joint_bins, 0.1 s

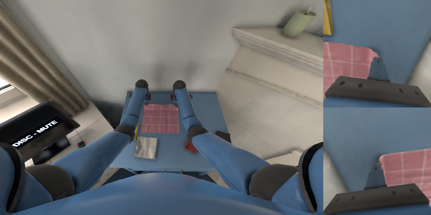R joints -11 32 66 -1 -92 -77, 634 -109 235, 10 0 -99, -99 4 -10, 2. L joints -10 33 64 -1 -92 -82, 641 120 234, 10 -1 -100, 99 -3 10, 2. Torso joints 679. Base. Head 0 56. Camera 101 0 987, 56 0 -83, 0 -100 0

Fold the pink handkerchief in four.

126 120 146 125 123 130 0 127 119 146 127 124 128 0 128 128 128 128 128 128
